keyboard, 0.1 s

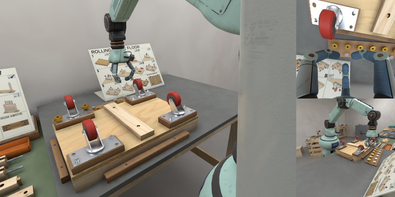R -137 219 753, 0 100 -1, -96 0 -27, 31, tips 0 -24 132, 20 12 132, -20 11 133. Base. Camera 352, -2 39 92, 100 5 0

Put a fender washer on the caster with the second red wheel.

> a1 f16 w19 q4
